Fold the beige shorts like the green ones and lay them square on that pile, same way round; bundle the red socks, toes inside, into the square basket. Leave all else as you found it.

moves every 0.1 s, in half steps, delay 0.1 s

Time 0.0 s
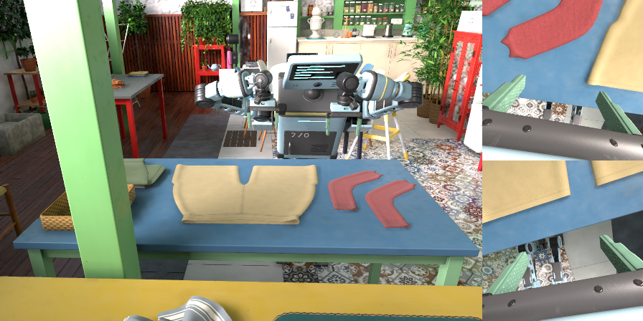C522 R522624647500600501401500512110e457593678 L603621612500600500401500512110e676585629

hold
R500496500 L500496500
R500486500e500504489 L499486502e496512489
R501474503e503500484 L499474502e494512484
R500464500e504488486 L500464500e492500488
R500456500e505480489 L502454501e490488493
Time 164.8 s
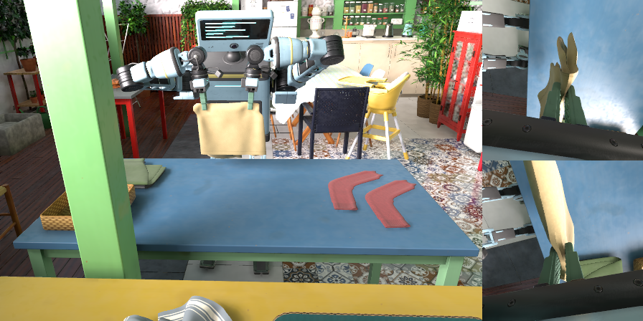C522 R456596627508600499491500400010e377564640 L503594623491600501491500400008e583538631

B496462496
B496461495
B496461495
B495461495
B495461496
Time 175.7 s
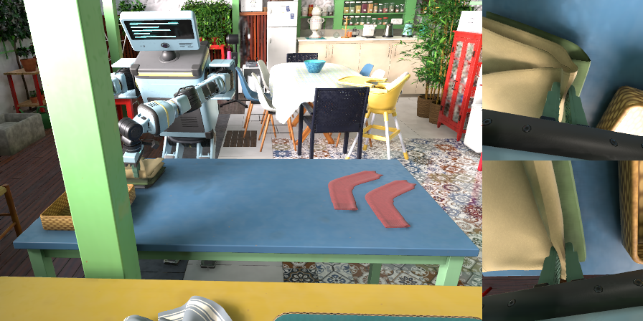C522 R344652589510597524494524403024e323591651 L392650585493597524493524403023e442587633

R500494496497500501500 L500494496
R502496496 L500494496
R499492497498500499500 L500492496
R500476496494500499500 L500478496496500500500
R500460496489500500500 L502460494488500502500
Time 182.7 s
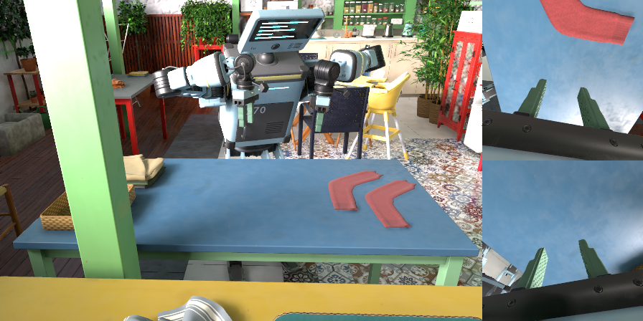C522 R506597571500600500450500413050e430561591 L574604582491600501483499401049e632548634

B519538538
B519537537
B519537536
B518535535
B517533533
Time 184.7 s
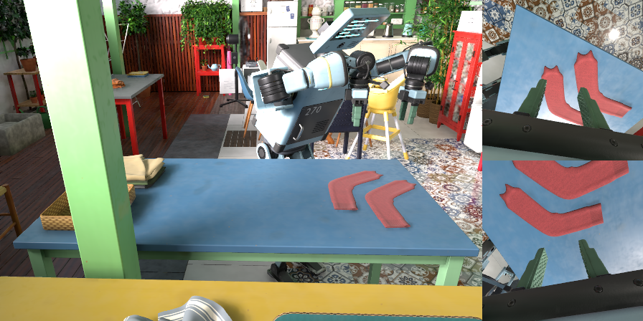C522 R600597567500600500481500402050e527561562 L661605601492600498516499401049e702548670

hold
R502500494500502500495 L501500498500500500496
R505500489500506500500 L499500493500498500500
R511502479498512499500 L497502486500496500500
R516504468497516497500 L500502480501494498500
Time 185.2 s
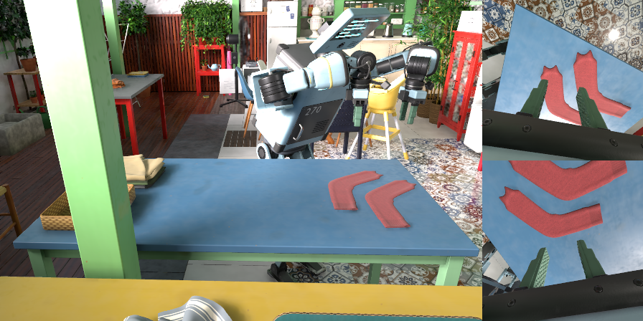C522 R601597566500600499478499402045e527561562 L661605600492600498517499401045e702548669

R523506458497522497500 L500506474501494498500
R526510450497528497500 L499508471501492498500
R528516447497530497500 L500512470501492498500
R528518447497530497500 L498516469501492498500
R527522448495530496500 L498520469501490498500
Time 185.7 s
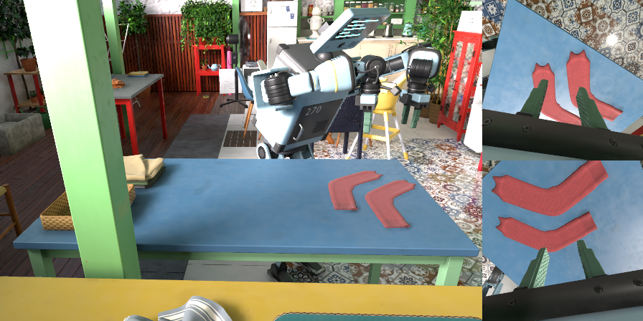C522 R608600553503600496455498411045e532563561 L661607592493600499523500403045e698549664

R524526449495530496500e520506498 L499522471501490498500
R523530451495530496500e519502502 L499526471499492497500
R525532452495530496500e522506501 L499528473499492497500
R524536454495530496500e522516499 L499528473501490498500
R522540455495530496500 L500532474501490498500
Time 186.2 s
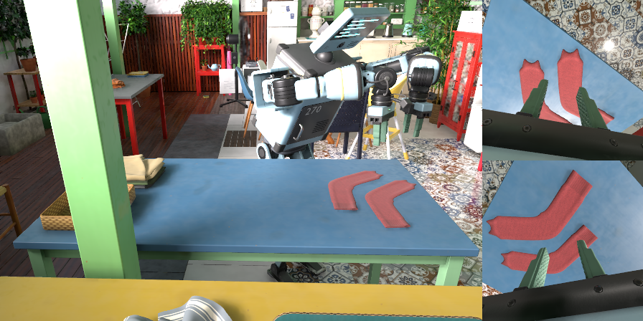C522 R615608540504600492432497427045e538565561 L661613584495600499532500405045e693553657

R519544456497530497500 L500536476501490498500
R521542457495530496500 L499534478499492497500
R520546459495530496500 L500538480501492498500
R521548461495530496500 L498540480501490498500
R517550461497530497500 L498544480501490498500
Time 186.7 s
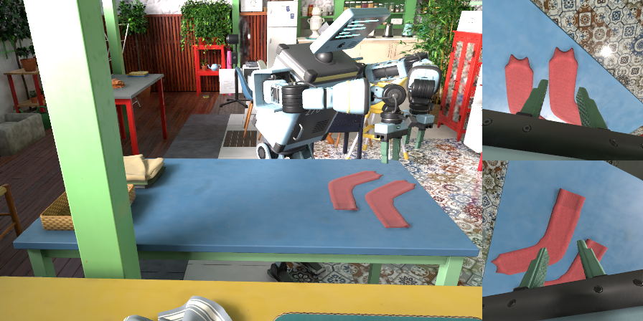C522 R620620528504599487414497450045e545570561 L661623578497600499540501408045e689558651

R517552461495530496500 L500544480499492497500
R517552461495530496500 L501544483501492498500
R517554466495530496500e530520506 L499544482501490498500
R516554468495530496500 L498546484501490498500
R514556467495530496500 L498550484501492498500
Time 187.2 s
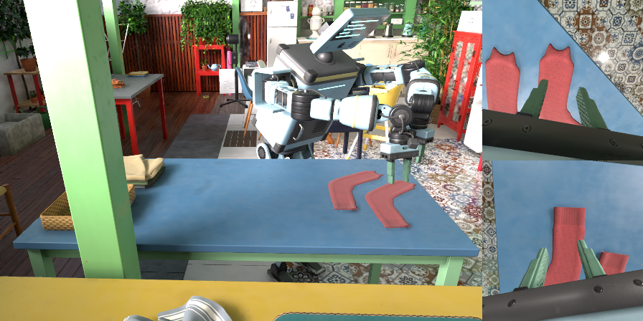C522 R625635518503598482403499477045e554577562 L661635573499600500548501412045e685566645

R512562468496526498500 L499556487499492497500e481526483
R512570472496520498500 L498562488498494499500
R510566478494516498500 L500558491500494500500
R507556483496514500500 L501552494
R503538488497510501500 L500536496498498499500
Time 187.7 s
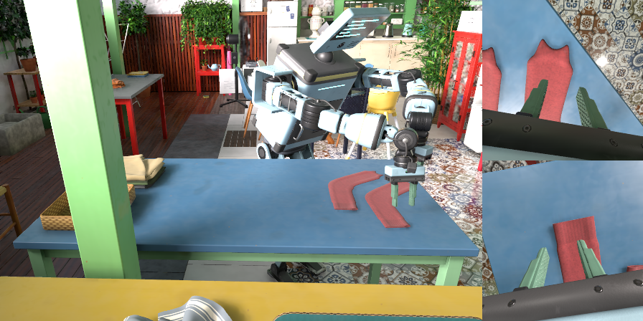C522 R628653510500598478400500499045e566588567 L660652569500600501554501416045e679576641

R502524494498506499500 L499522497498498499500
R501510498 L500510500
hold
L500500500
hold
R501502498
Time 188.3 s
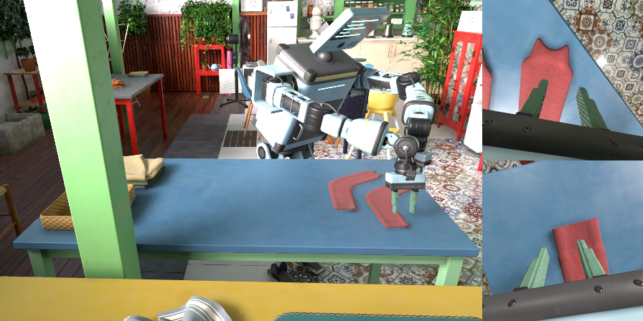C522 R628656509499597477400500501045e568590568 L660655569500600500555500416045e679578641

R500512496 L498510499
R500524496 L498522499
R499530493 L500530500502500501500
R499528493 L502526501
R499518497 L499516502
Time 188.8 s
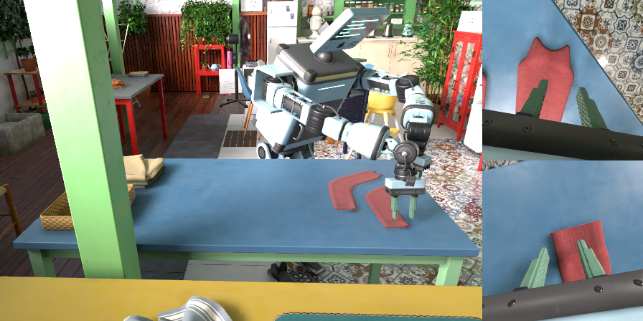C522 R628661508499597478400500502045e570593569 L660660569500600500555501416045e678581640

hold
L500500500
hold
hold
R501502498 L500502500
R501504498 L500504500
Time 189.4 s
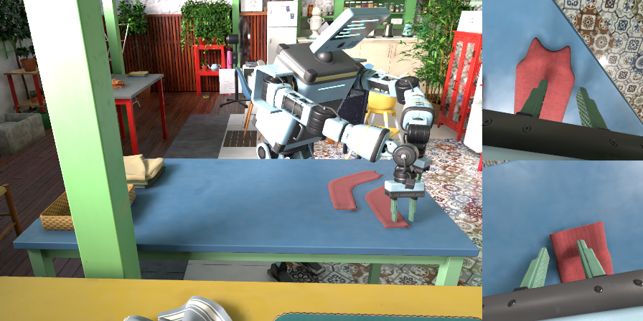C522 R628663508500597477400500501045e571594570 L660661569500600500555500416045e678582640

R501508498 L500506500
R499508497 L500506500
R500508500 L500506500
R500508500 L500508500
L500508500
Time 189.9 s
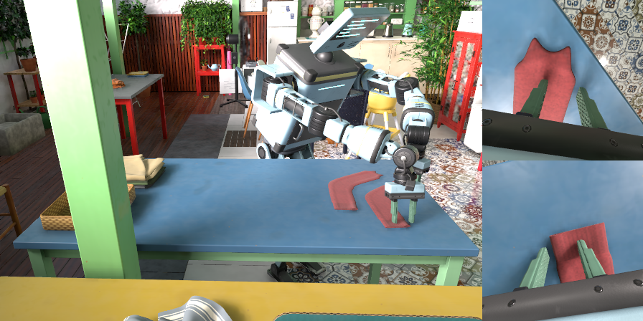C522 R628664507499597477400500501045e573595571 L660662569500600500555500416045e677583640

L500508500
hold
R501508498
hold
hold
hold
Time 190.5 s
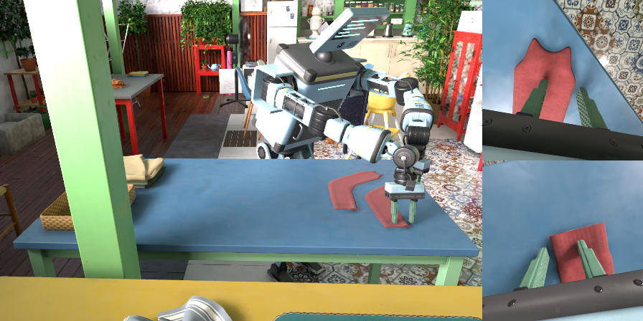C522 R628664507499597477400499501045e574595571 L660663569500600500555501416045e677584640

R498508499501500498486 L499506502500500500486
R496508498 L497506503
R494508499 L496506505
R494508499500500500497 L495506507
R494508499500500500490 L498506506
hold
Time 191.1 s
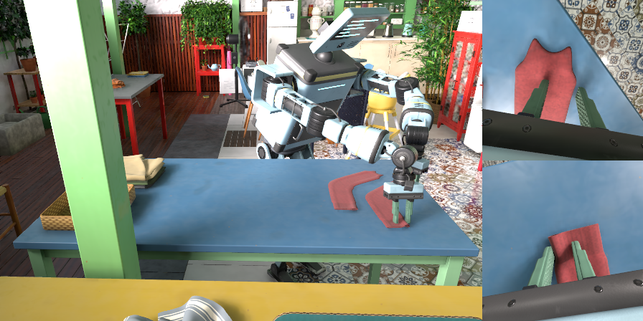C522 R626664507499597477400499501023e571595570 L659663570499600501555501416031e678583640

R500508500501500498510 L503506499498500499497
hold
hold
hold
hold
R496508498500500500490 L502506501501500498490
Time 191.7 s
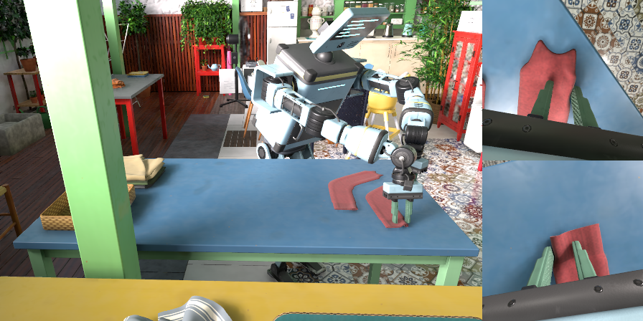C522 R626664507500597477400500501031e570595570 L659663570499600500555501416029e679583640

R494508499500500500490 L499506502501500498490
R492508499500500500490 L498506504500500500494
R491510500502500501492 L495506507
hold
R497508501500500500503 L498506504
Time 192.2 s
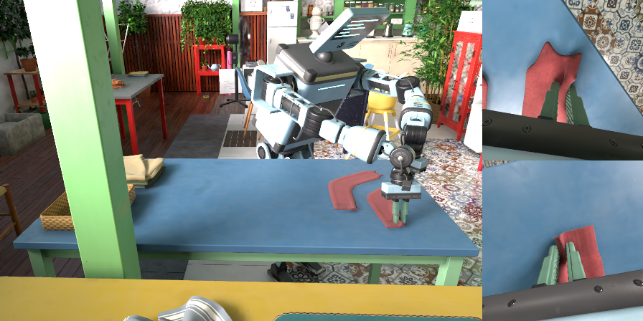C522 R625664507499597477400500501013e568595568 L658663571500600500555501416013e679582641

hold
hold
L499506502500500500503
hold
hold
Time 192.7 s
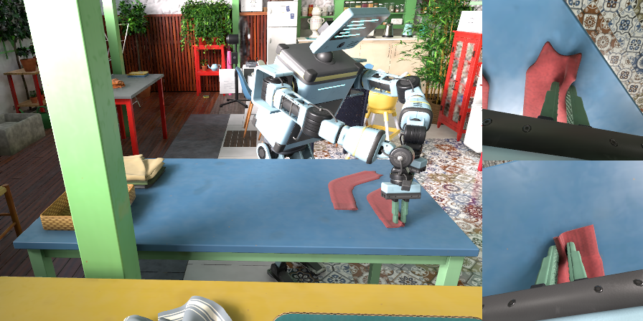C522 R625664507500597477400500501015e567594568 L658663572500600500555500416015e680582641

hold
R496510498502500501492 L499506502502500501492
R494510499502500501492 L498508504502500501492
R493508501500500500493 L497508503500500500495
R496508500500500500495 L496506505
R494510499 L498508506
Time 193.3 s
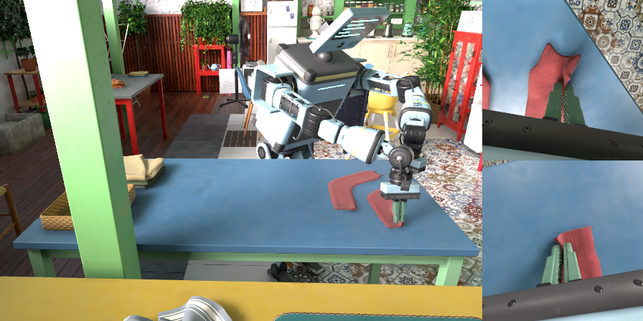C522 R624664507500597477400500501006e566594568 L658663572500600500555500416004e680582641

L498508504
hold
hold
R496508500 L499506502
R496506500 L499504502
L499502502
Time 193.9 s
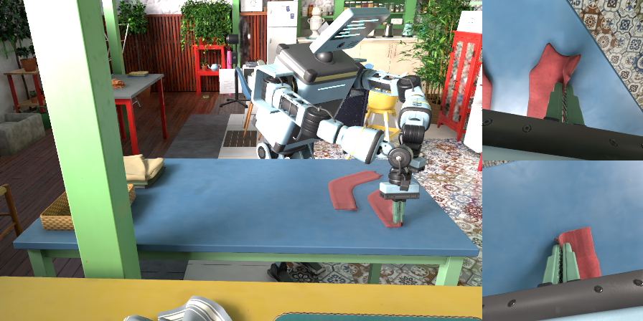C522 R624664507500597477400500501004e565594567 L658663573500600500555500416004e680581641

R498504499
R498502499 L499500502
R497498501 L499496502
R496488500 L500486500
R496474500 L497474501501498498500
R495462502503500499500 L497462503
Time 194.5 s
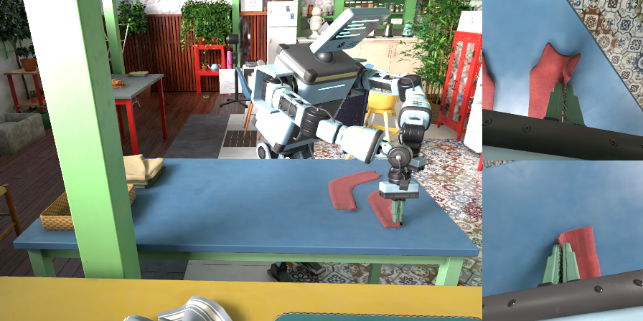C522 R623663507499597477400500501004e564594567 L657661573499600500554501416004e681580642

R495454507 L494454504
R492446508502502501500 L493446506
R487440510502502501500 L491440507
R484440511 L488438508500502500500
R484442513502502501500 L484442511
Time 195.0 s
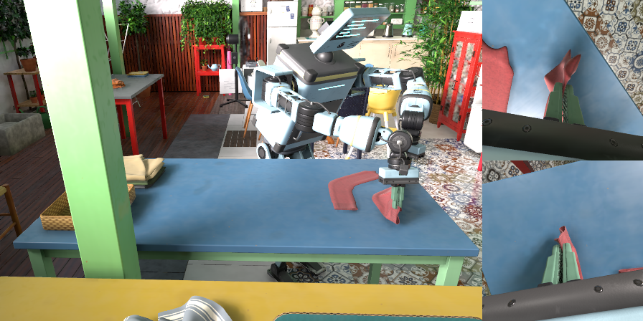C522 R621650509499598478400500502004e558587564 L656648574500600500555500417004e683572643

R483444514e471466492 L484444513
R480446515503502499500e465466491 L483446514500502500500
R474450519504502500500 L479450517
R471454522 L474452519
R467454527504500500500 L471452522502502501500
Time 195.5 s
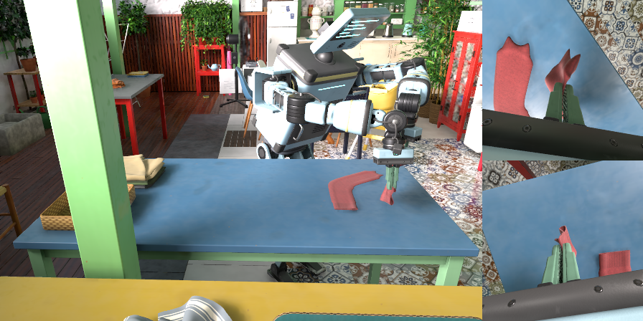C522 R616634513499598480400500504004e549579561 L651633578501600500554500416004e684562646

R460456531506502501500 L467458527e496464509
R457462534 L463464530500502500500
R455472533504502500500 L460470531
R454482535506502501500 L460480533500502500500
R454492535506502501500e449492502 L460490533
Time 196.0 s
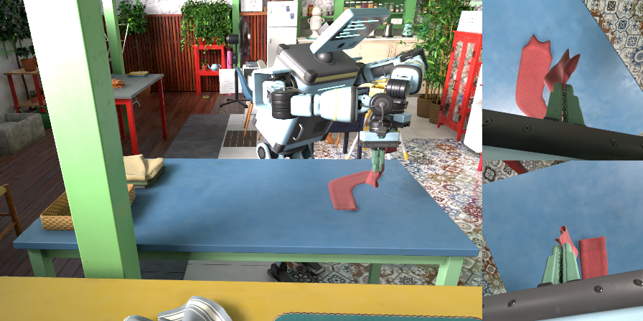C522 R605623522499599483400500505004e535575560 L642622586501600500552500415004e684553648

R456496536506504501500 L460496533501504503500
R453496538507504499500 L458496532
R450498539506504501500 L457496534500504500500
R450498539506504501500 L456496536500504500500
R450498539506504501500 L454498535500504500500
